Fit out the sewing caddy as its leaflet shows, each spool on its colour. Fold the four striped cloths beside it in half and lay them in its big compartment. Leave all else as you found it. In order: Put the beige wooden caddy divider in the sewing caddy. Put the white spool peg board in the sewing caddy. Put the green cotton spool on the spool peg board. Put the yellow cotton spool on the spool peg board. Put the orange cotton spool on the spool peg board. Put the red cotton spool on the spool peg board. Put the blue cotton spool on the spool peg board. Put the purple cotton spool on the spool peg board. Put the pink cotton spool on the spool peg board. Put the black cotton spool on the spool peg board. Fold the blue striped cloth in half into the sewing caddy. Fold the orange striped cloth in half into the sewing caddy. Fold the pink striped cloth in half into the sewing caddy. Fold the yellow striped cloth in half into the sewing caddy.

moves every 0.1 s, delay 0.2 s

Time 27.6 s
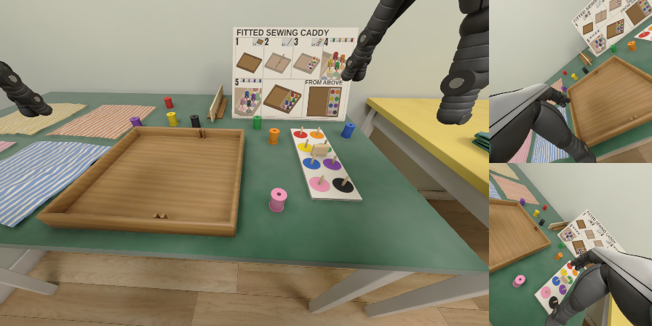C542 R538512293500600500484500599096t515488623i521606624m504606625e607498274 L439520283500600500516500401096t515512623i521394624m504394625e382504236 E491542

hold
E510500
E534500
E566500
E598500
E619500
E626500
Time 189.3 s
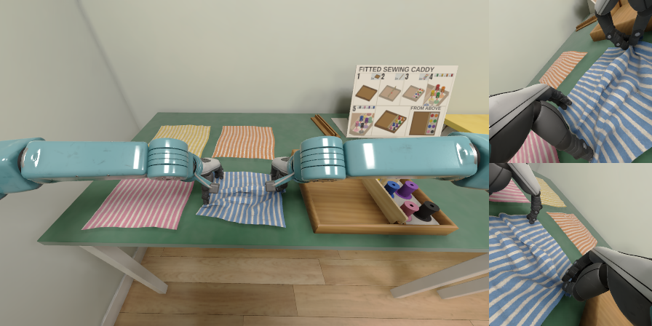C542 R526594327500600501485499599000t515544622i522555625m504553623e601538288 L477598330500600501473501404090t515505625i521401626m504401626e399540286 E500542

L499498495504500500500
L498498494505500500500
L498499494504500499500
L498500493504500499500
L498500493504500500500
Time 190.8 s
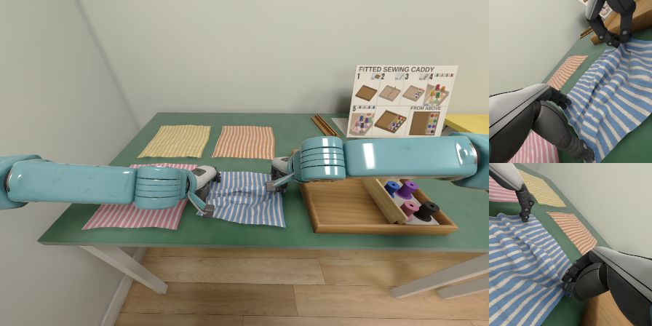C542 R526594327500600501485500599000t515544622i522555625m504553623e601538288 L475599325501599514474514404090t515506625i521401625m504401625e396543284 E500542

L500503500
hold
L500503498
L500503495
L501503491t501500499
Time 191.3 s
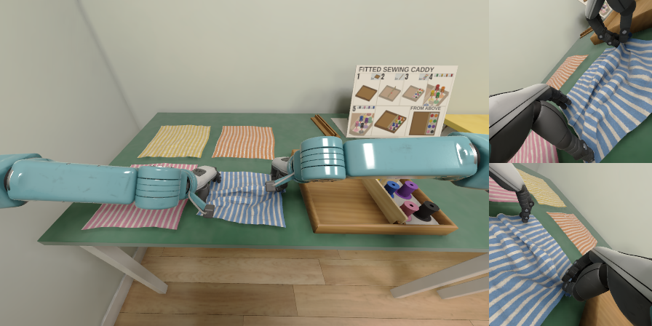C542 R526594327500600501485500599000t515544622i522555625m504553623e601538288 L475599325501599514474513404090t515505625i521401625m504401625e396543284 E500542

L501503488
L501503486t502504499
L501503484t503506499
L501503484t504508499
L501503484t504508499
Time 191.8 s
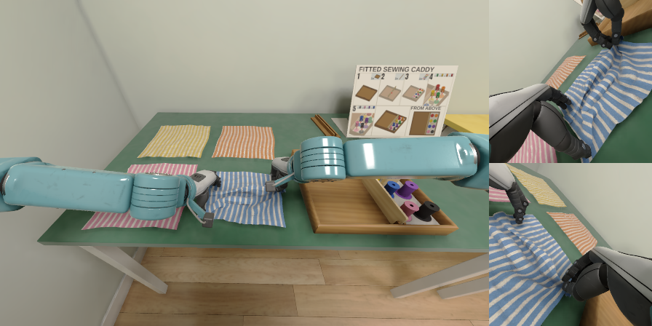C542 R526594327500600500485500599000t515544622i522555625m504553623e601538288 L476599319501599514473514405085t513501625i521401625m504401625e396544284 E500542

L501503484t504509499
L501503484t504509498e502501501
L501503485
L501503486
L501503488t503506499
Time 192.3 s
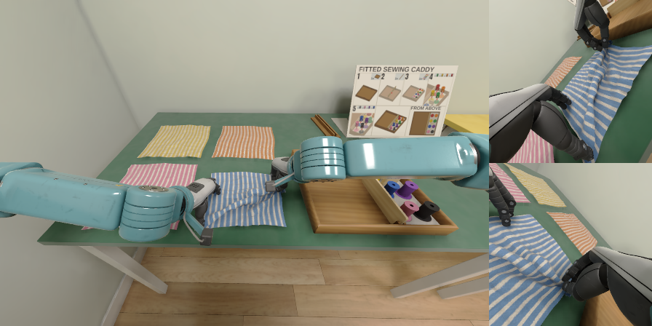C542 R526594327500600501485500599000t515544622i522555625m504553623e601538288 L476599312501599514473513405090t515506624i521401625m504401625e396544284 E500542

L501503490
hold
L500503496
hold
hold
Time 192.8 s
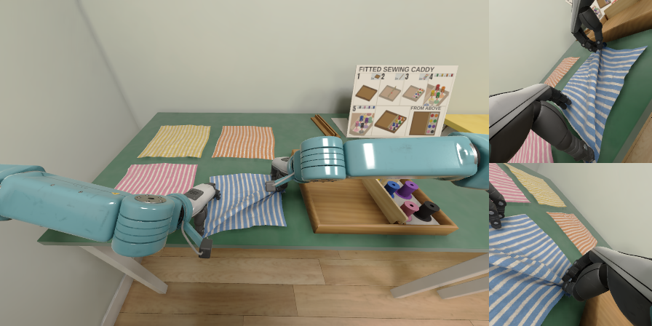C542 R526594327500600501485500599000t515544622i522555625m504553623e601538288 L476600309501599514474513404091t516507624i521401625m504401625e397545284 E500542

Lt502504499
Lt501504499
Lt500499500i500503500m500503500
L500500499t499491500i500508500m500509500
L500497499t499487500i500512500m500512500
L500492501t500488500i500511500m500512500
L501490503500499500500t500488500i500511500m500511500
L502493507497498500500t500497500i500502500m500501500
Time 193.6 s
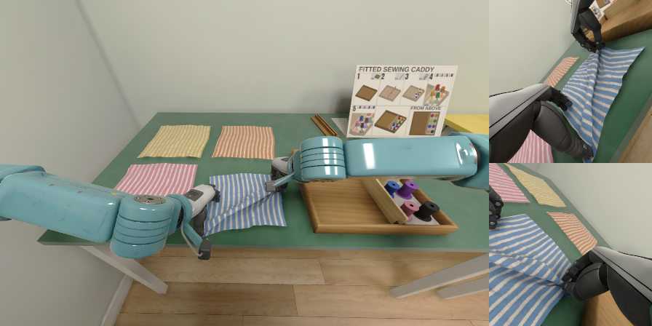C542 R526594327500600500485500599000t515544622i522555625m504553623e601538288 L477599308501599513473513404073t515497624i521410625m504410625e397544284 E500542

L502497511496498500500t500490500i500506500m500503500
L502499513495498500500t500497500i500503500m500503500
L503500512495498500500t500501500i500501500m500501500e504494503
L504502512495498500500t500493500i500505500m500504500
L503504511495498500500t500499500i500501500m500501500
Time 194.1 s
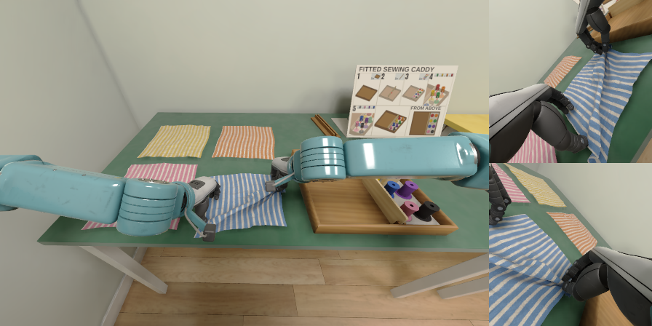C542 R526594327500600501485499599000t515544622i522555625m504553623e601538288 L477596313500600507477507403054t515487624i521419626m504418625e398541285 E500542

L501506507t500494500i500504500m500502500
L500507503t500502500i500498500
L500507500
L500506500i500498500
L500506500
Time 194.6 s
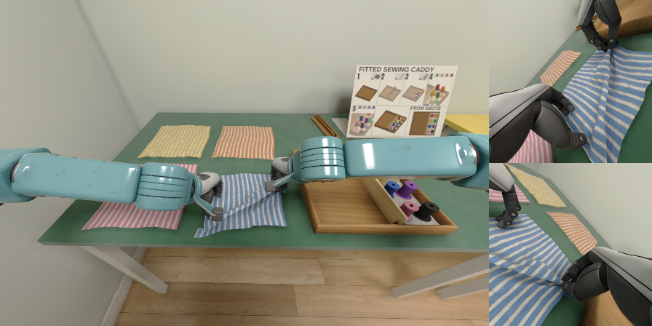C542 R526594327500600501485500599000t515544622i522555625m504553623e601538288 L478599316500600502479502402049t515484625i521422626m504420625e400542286 E500542

L500505500
L500504500
L500504500
hold
hold
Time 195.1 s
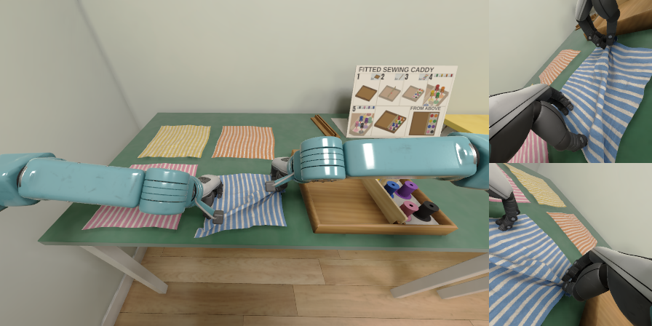C542 R526594327500600501485499599000t515544622i522555625m504553623e601538288 L478601317500600502479502402053t515487624i521420626m504420625e400544287 E500542

L500505501t501495500i500505500m500505500
L500505502
L500505503i500505500m500505500
L500504504t501499500i500506500m500505500
L500504505t501499500i500506500m500505500
L501504505t501499500i500506500m500505500
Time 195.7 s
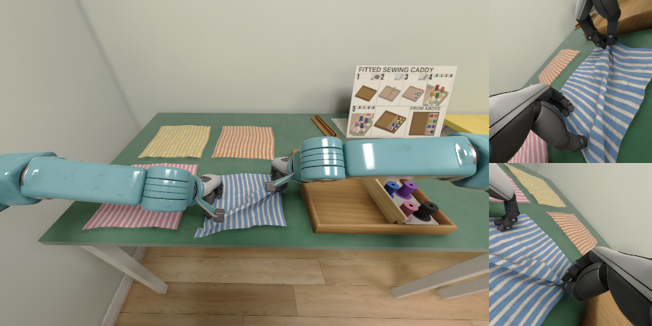C542 R526594327500600501485499599000t515544622i522555625m504553623e601538288 L479601317500600501479501402049t514489624i521425626m504425625e400544287 E500542

L500504504t501498500i500506500m500505500
L500504504t501497500i500506500m500505500
L500504504t501498500i500506500m500505500
L500504504i500506500m500505500
L500504504i500506500m500505500
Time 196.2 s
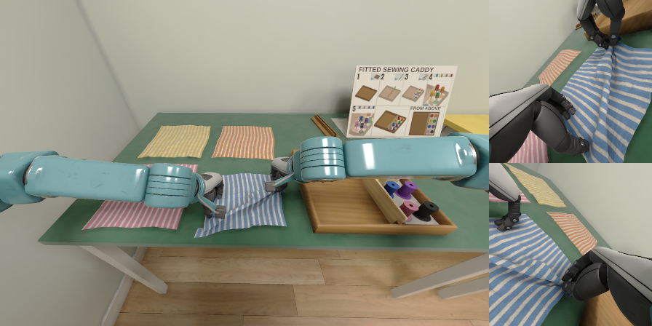C542 R526594327500600501485499599000t515544622i522555625m504553623e601538288 L479601319500600502479502402046t514495624i521434626m504433625e401544287 E500542

L500504504i500506500m500505500
L500504503i500506500m500505500
L500504503501500500500i500506499m500505500
L500504503i500507499m500505500
L500504503i500507499m500505500
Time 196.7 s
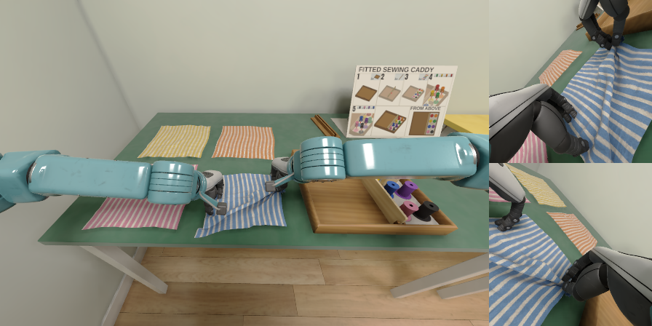C542 R526594327500600501485499599000t515544622i522555625m504553623e601538288 L480601321501600502479502402040t515495624i521441626m504440625e401544287 E500542

L500504504i500505500m500505500
L500504504501500500500i500504500m500505500
L500504504502500500500i500504500m500505500
L500504504i500505499m500505500
Lm500505500
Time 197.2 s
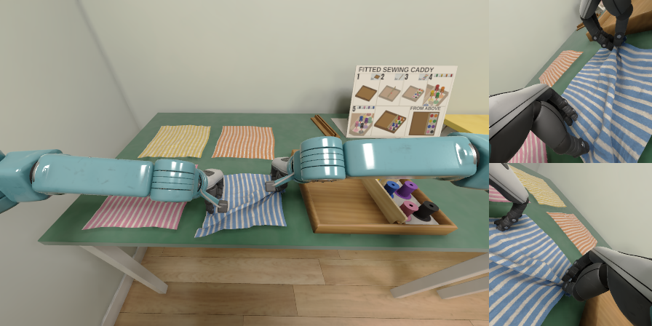C542 R526594327500600501485499599000t515544622i522555625m504553623e601538288 L480601323500600503478503402034t515497624i521449625m504447626e402544288 E500542

Lt501491500m500501499
Lt501482500i499506498m500503498
Lt501474498i499511495m500506496
Lt502471497i498513494m500508497
Lt502471497m501508498
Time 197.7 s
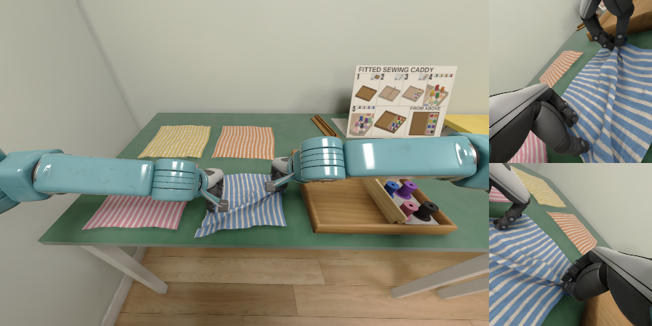C542 R526594327500600501485499599000t515544622i522555625m504553623e601538288 L480601323500600503478503402024t515494624i521458623m504453624e402544288 E500542

Lt502477496i499503499
L500504502t501483497
Li500501499
Lt501486497
Lt502485496
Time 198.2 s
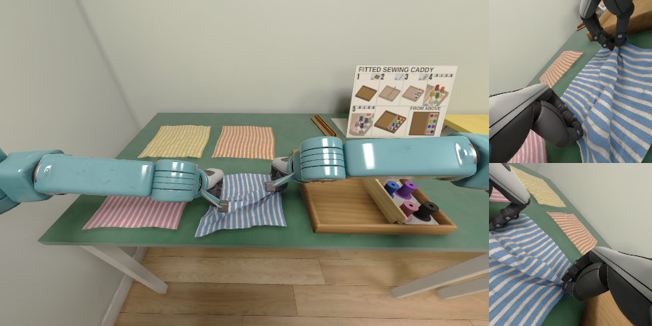C542 R526594327500600501485499599000t515544622i522555625m504553623e601538288 L480601323500600504479504402000t515473623i519464619m505460622e402544288 E500542

hold
L499503501e500498500
L499501501
L499499501
L499497501
L500495501
L500493500
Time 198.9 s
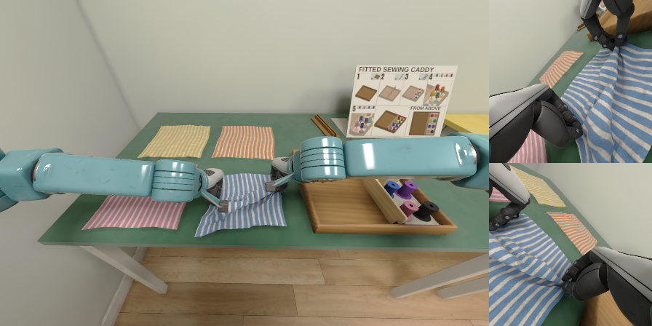C542 R526594327500600500485500599000t515544622i522555625m504553623e601538288 L480601323500600504479504402000t514472623i519464619m505460622e402543288 E500542

L500492500
L500491500
L500491500
L500492500t501495502i502489505m499493504
L500494500t501494502i502486506m499489504
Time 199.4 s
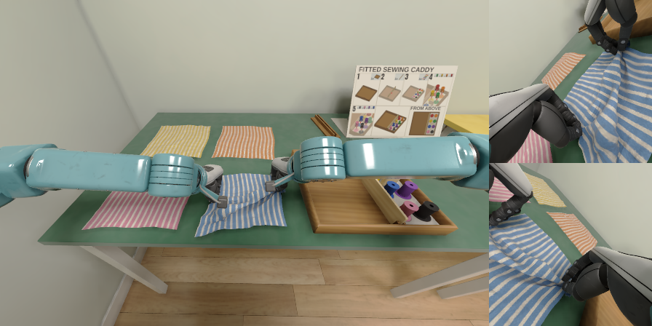C542 R526594327500600501485499599000t515544622i522555625m504553623e601538288 L480597324500600504479504402000t514472623i519464620m505460622e402542288 E500542

L500495500t501493501m499490503
L500497500t501491500
Lt500492500
hold
Lt500497499i499501499m500501499
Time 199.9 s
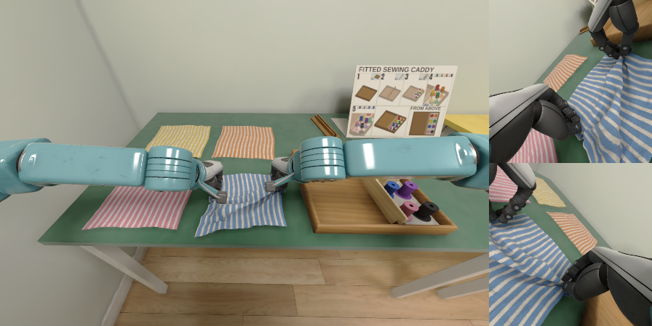C542 R526594327500600501485500599000t515544622i522555625m504553623e601538288 L480594324500600504479504402000t515465625i521451625m504450625e401540287 E500542

Lt501491497i499506498m500503499
L500500500t502484493i499511495m500505497
Lt501490497i499507498m500502499
L500500499t501495498i499503499m500498500
L499500498500499500500t501509501i501489501m500491501
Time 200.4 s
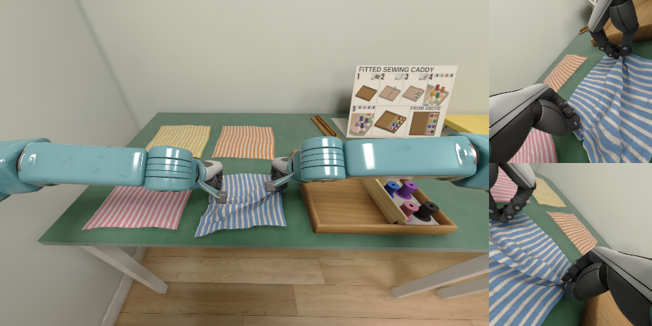C542 R526594327500600501485500599000t515544622i522555625m504553623e601538288 L480594324500600504479504402000t515458624i522451625m504452624e401540287 E500542

L498501496500498500500t500524501i501477501m499473502
L497501495499498500500t501525501i501473500m500470501
L497501494499497500500t500522500i499482499m500477500
L497501493499497500500i499488499
L497501493499497500500
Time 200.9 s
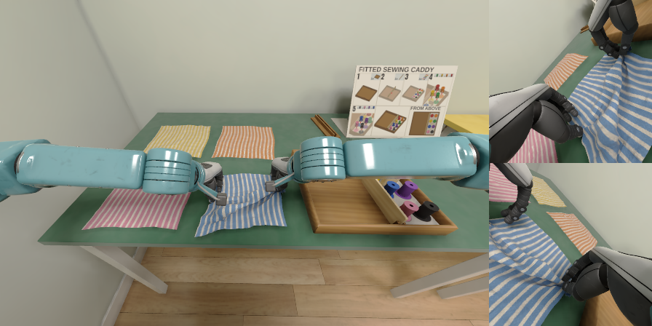C542 R526594327500600501485500599000t515544622i522555625m504553623e601538288 L479594322500600503481503402038t515479625i522428626m504425626e401540287 E500542

L497501494
L497501494500498500500
L497502493499497500500
L497502494499497500500
L498503495499498500500
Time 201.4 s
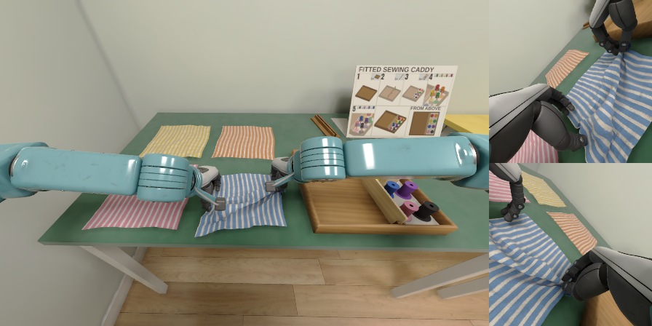C542 R526594327500600501485500599000t515544622i522555625m504553623e601538288 L477595318500600503486503401053t515487624i521420626m504419625e400541287 E500542

L498505496
L499507497500499500500
L500507499
L500507500
L500505500
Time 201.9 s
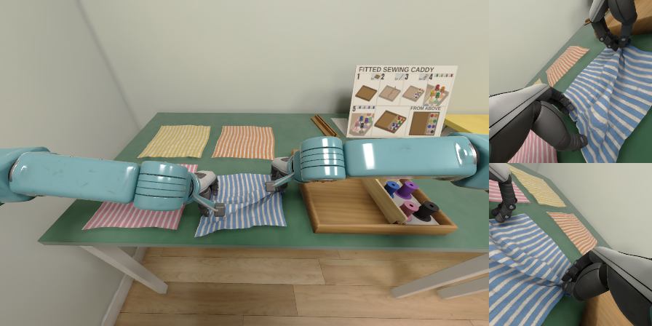C542 R526594327500600501485500599000t515544622i522555625m504553623e601538288 L476597316500600502489502401053t515487624i521420626m504419625e400543287 E500542

L500504500
L500504500
L500504500
L500504500
L500504500
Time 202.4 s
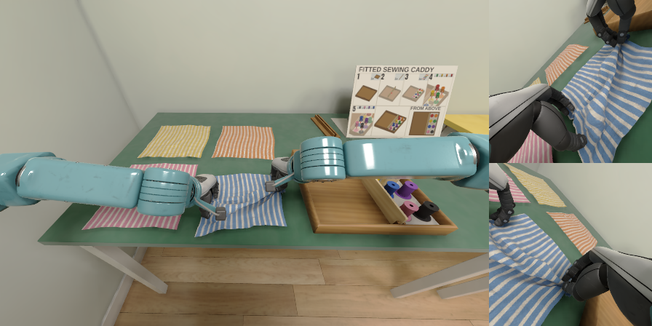C542 R526594327500600501485500599000t515544622i522555625m504553623e601538288 L476600316500600502489502401053t515487624i521420626m504419625e400544287 E500542

L500503500
hold
hold
L500501499t500505500i500495500m500495500
L500501498t500512500i500489500m500490500
L500501496t500520499i500485500m500485500
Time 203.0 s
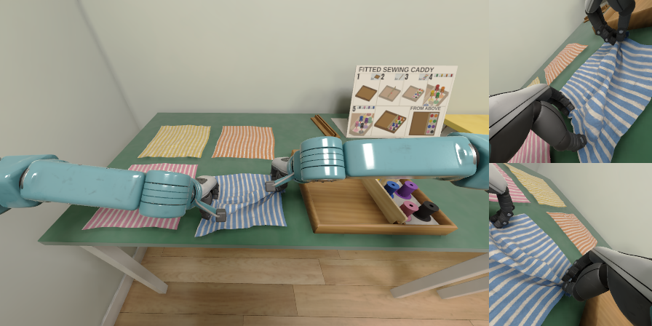C542 R526594327500600501485500599000t515544622i522555625m504553623e601538288 L476601316500600501489501401053t515487624i521419626m504419625e400545287 E500542

L499502496t501527497i500483500m500483500
L499502496t501525495m500487500
L499501496t501517495m500490500
L500501497t500501500m500491499
L500501498t499493503e501496501
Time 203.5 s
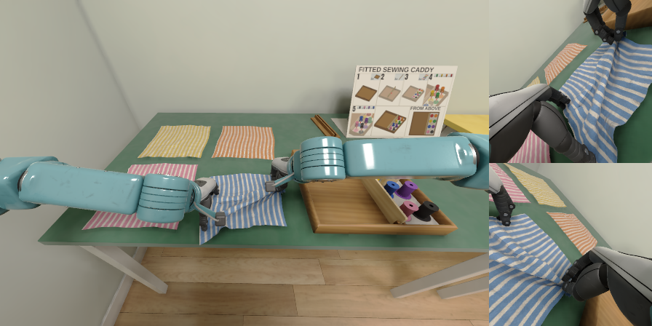C542 R526594327500600501485499599000t515544622i522555625m504553623e601538288 L476601314500600502489502401096t516517621i522398626m504401626e400545287 E500542

L500501498t499490504i500499500m500495499e501496501
L500500497e500499500
L499500496m500501501
L499500497m500503501
L500501497t500498501
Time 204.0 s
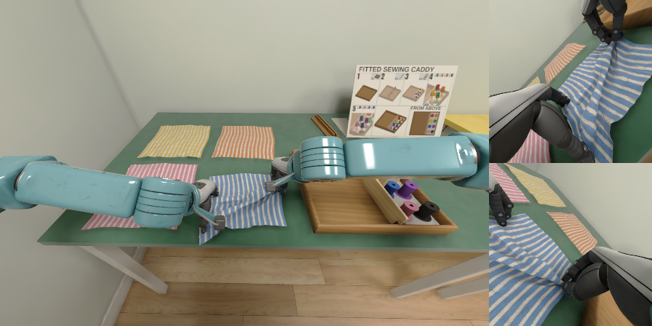C542 R526594327500600501485499599000t515544622i522555625m504553623e601538288 L476601312501600502489502401096t515510624i521399626m504394625e400544286 E500542

L500501497
L499501496
L499501496
hold
Lt500503500
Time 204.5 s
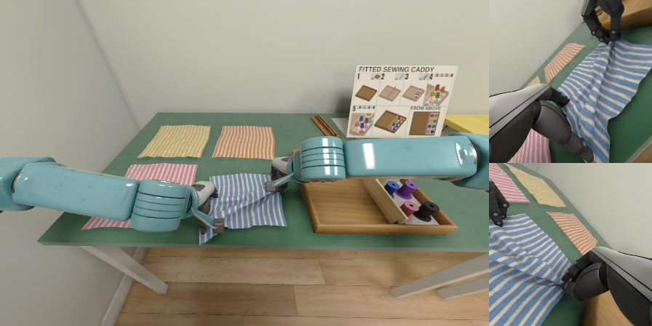C542 R526594327500600501485500599000t515544622i522555625m504553623e601538288 L476601311501600502489502401093t515506625i521399626m504397626e400544286 E500542

hold
Lt500504499
hold
Lt501503499
L500499500t500496500i500503500m500505500
L500496500t500490500i500508500m500510500
L500492501t500487500i500508499m500511499
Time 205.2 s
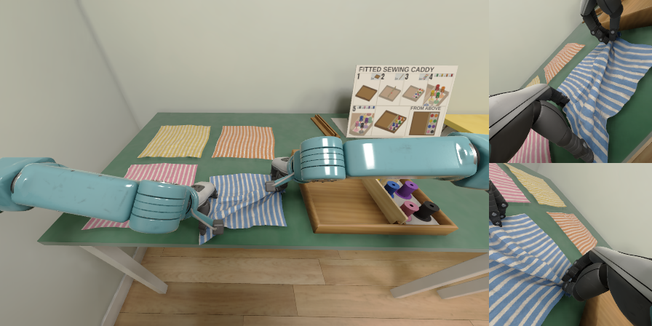C542 R526594327500600501485500599000t515544622i522555625m504553623e601538288 L476601310500600501489501401095t515508624i521399626m504397626e400544286 E500542

L501488502t500490500m500511500
L502489505500499500500t500496500i500506499m500505500
L502493510t500498500m500504500
L503497514500499500500t500494500i500504500m500501500
L503498515500499500500t500487500i500506501m500503500
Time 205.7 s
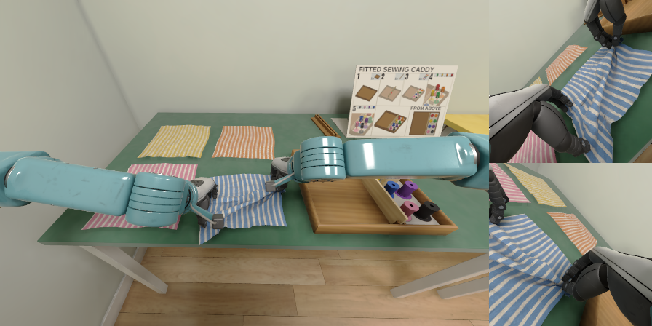C542 R526594327500600501485499599000t515544622i522555625m504553623e601538288 L476597312500600501490501401070t515495625i521410625m504411625e400542287 E500542

L503499514500498500500t500498500i500502500m500501500
L503500514t500504500i500499500
L503503512500499500500e505498503
L502507507
L501509503
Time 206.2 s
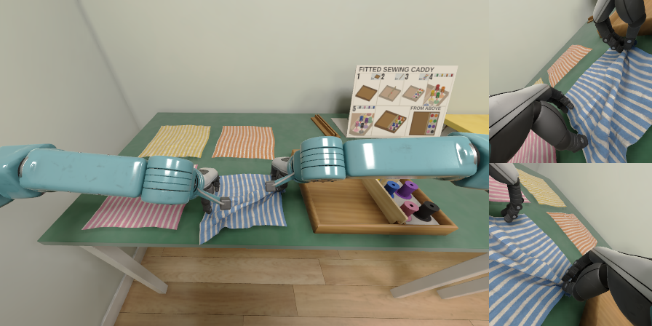C542 R526594327500600501485500599000t515544622i522555625m504553623e601538288 L478596319500600501492501400063t515491625i521414626m504413625e403541288 E500542

L500508501
L500506500
L500505500
L500504500
L500504500
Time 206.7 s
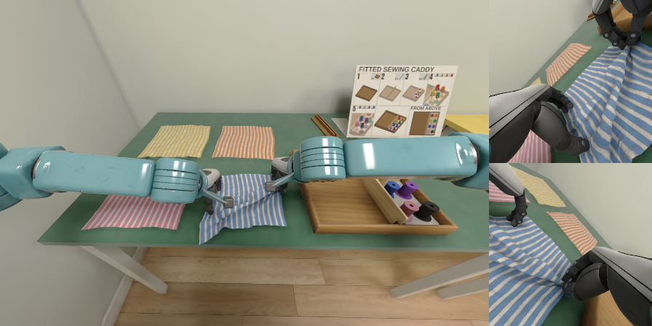C542 R526594327500600501485500599000t515544622i522555625m504553623e601538288 L478600321500600501492501400066t515494625i521413626m504413625e403543288 E500542

L500503500
hold
hold
L500502501t500507500i500494500m500494500
L500501502t501514499i500489500m500488500
L500501503t501521497i500487500m500480500
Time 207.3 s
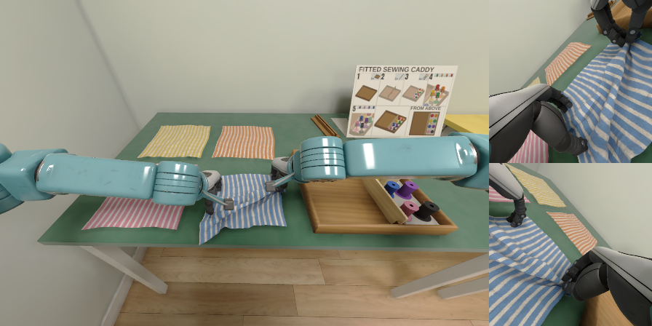C542 R526594327500600501485499599000t515544622i522555625m504553623e601538288 L478601321500600501492501400066t515494625i521413626m504413625e403544289 E500542

L500501503t501522495i500490500m500483500
L500501503t500512497i500492498m500485499
L500501503t500501500m500491499
L500501503t500496502
L500500503t500495502i500496499m500501500
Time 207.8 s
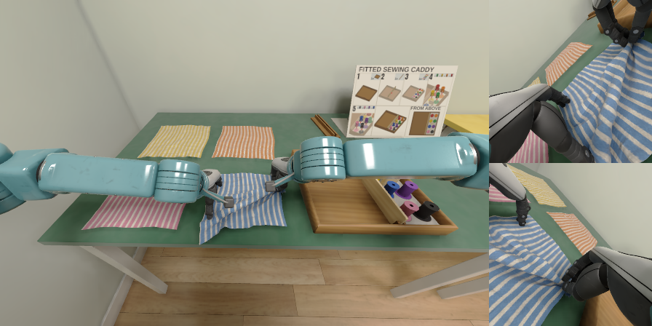C542 R526594327500600500485500599000t515544622i522555625m504553623e601538288 L478601322500600501493501400096t515517621i521398625m504391625e404544289 E500542

L500500504m500505500
L501500504i500495498
L501500503i500498499
L500500503m500502501
L500500503
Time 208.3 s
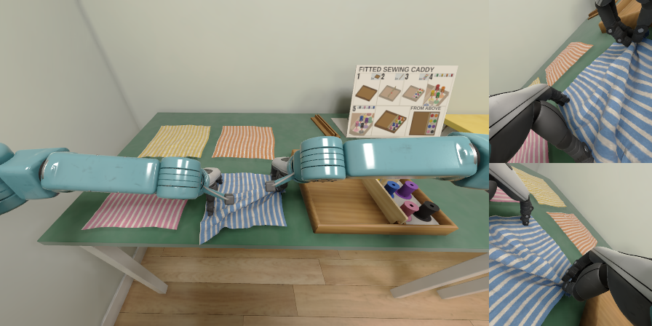C542 R526594327500600501485500599000t515544622i522555625m504553623e601538288 L478601324500600501493501400096t515513623i521394624m504392625e404544289 E500542

L500500503i500501501
hold
Li500501500
hold
hold
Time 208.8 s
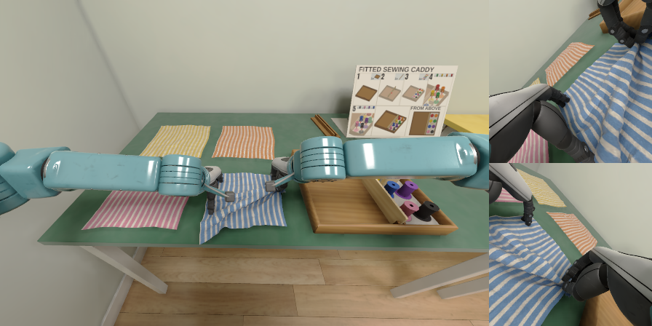C542 R526594327500600501485500599000t515544622i522555625m504553623e601538288 L479601325500600501493501400096t515512623i521394624m504395626e404544289 E500542

L500498500i500499500m500498500
L500495501
L500491502
L501490503501500500500
L501494503
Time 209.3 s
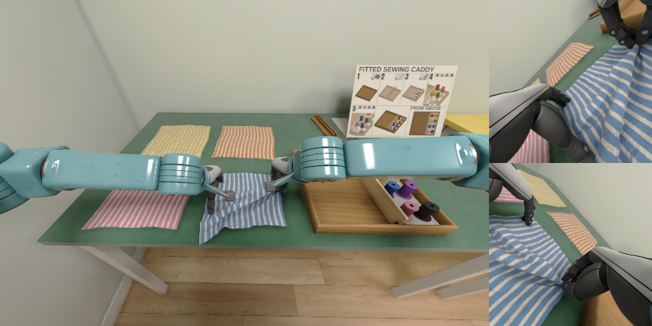C542 R526594327500600500485500599000t515544622i522555625m504553623e601538288 L479600326500600501492501400096t515512623i521394624m504393626e404543289 E500542

hold
L500499500
hold
hold
Li500502500m500511501
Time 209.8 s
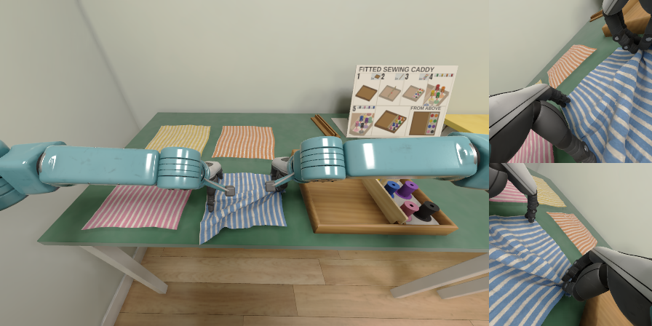C542 R526594327500600501485500599000t515544622i522555625m504553623e601538288 L479597326500600502492502400096t515512623i521394624m504393626e404542289 E500542

Li501511503
Li502511503m499511501
Li502511503m499510501
Li501511502m499509501
Li500511502m500509501
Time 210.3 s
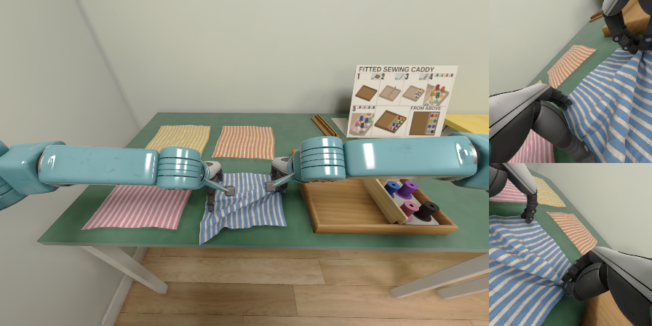C542 R526594327500600501485500599000t515544622i522555625m504553623e601538288 L479597326500600502492502400092t515512623i523405627m503406627e404542289 E500542

Li500511501m500508501
Li499511500m500508500
Li499511500m500509500
Li499511500m500509500
Li499511499m500508500
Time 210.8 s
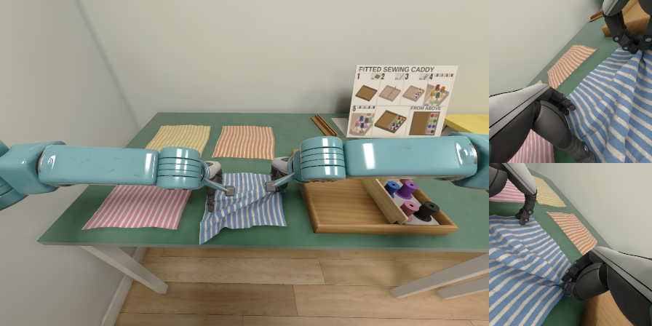C542 R526594327500600501485500599000t515544622i522555625m504553623e601538288 L479597326500600502492502400077t515512623i522422629m503419628e404542289 E500542

Li499511499m501508500
Li499510498m501508499
L500502500i500508498m501509499
L500504500m500509498
L500505500i500504498m500508498
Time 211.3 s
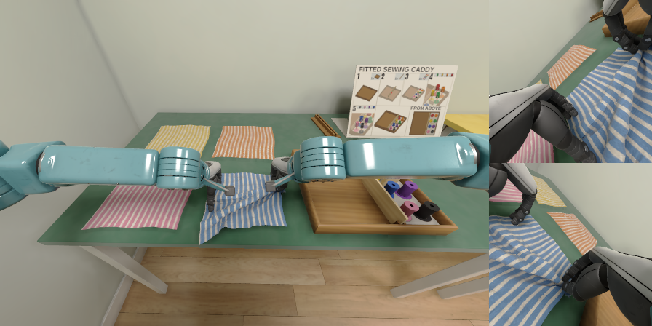C542 R526594327500600501485500599000t515544622i522555625m504553623e601538288 L479598326500600502492502400062t515512623i521438627m504432627e404543289 E500542

L500505500m500507498
hold
L500502500
Lm500501500
hold
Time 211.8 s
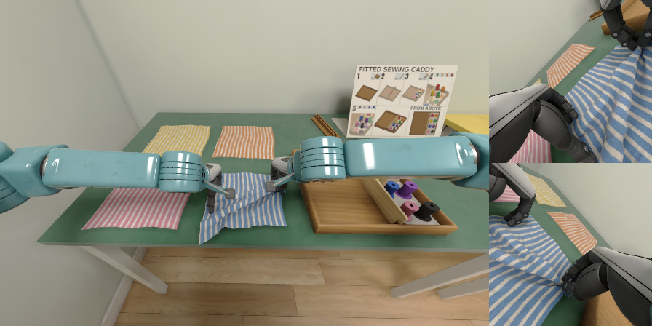C542 R526594327500600501485500599000t515544622i522555625m504553623e601538288 L479600326500600502492502400055t515512623i521442625m504441625e404544289 E500542

hold
L501500504e502496501
L501500507499500500500
L501501505
L500503502
L500504500
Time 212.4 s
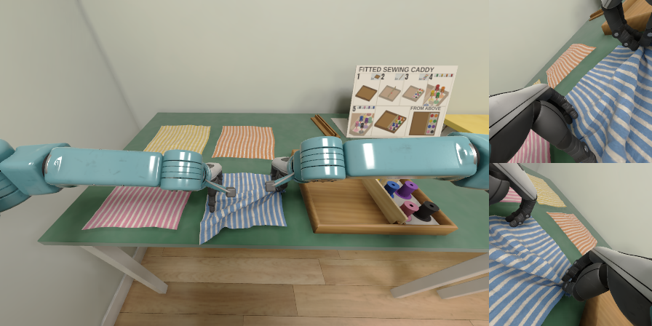C542 R526594327500600501485499599000t515544622i522555625m504553623e601538288 L479600328500600502492502400055t515512623i521442625m504442625e405543289 E500542

L500504500
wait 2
Lt499495501
Lt497490502
Lt497488502
Lt499488501
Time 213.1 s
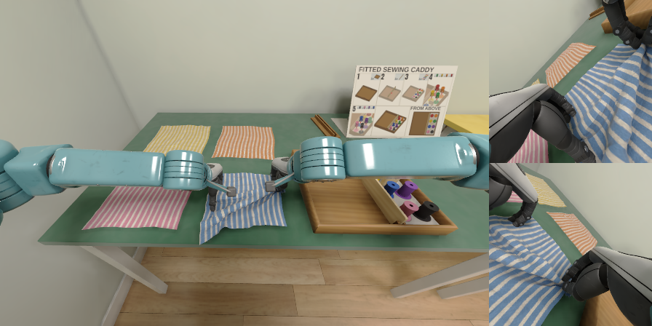C542 R526594327500600501485500599000t515544622i522555625m504553623e601538288 L479601329500600501492501400053t515510624i521442625m504442625e405544290 E500542

Lt500489501
Lt501489500
Lt502488500
Lt502487499
Lt502488499
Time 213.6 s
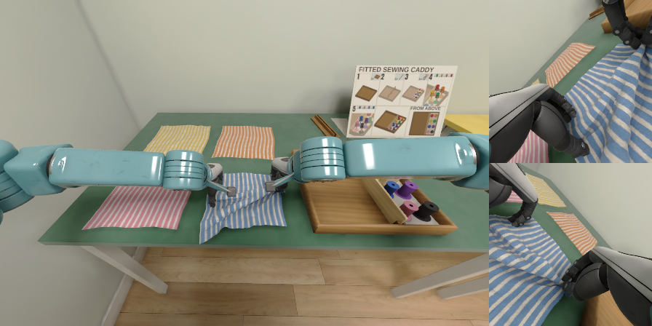C542 R526594327500600501485499599000t515544622i522555625m504553623e601538288 L479601328500600501492501400040t513497625i521442625m504442625e405544290 E500542

hold
hold
hold
hold
Lt498491501
